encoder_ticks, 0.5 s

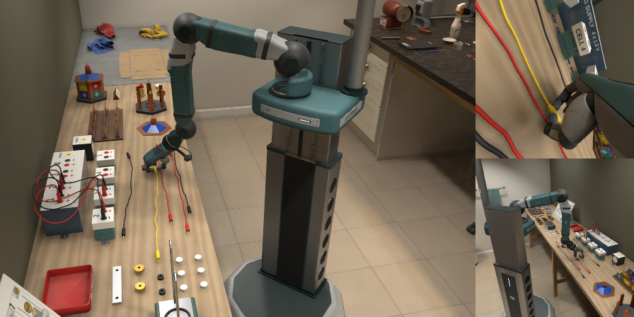R joints 66 70 112 -45 -36, 253 -450 0, -25 -32 -91, 79 -61 0, 1, tips 16 34 107, 19 56 108, 7 44 66. Torso joints 828. Base. Camera 1353 645 947, -72 -47 -50, -55 83 1
2797,2846,3321,1535,1633,1,16,34,107,19,56,108,7,44,66,828,0,0,2048

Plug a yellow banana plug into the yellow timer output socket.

2815,2745,3365,1547,1781,0,18,47,100,21,44,101,7,45,61,828,0,0,2048
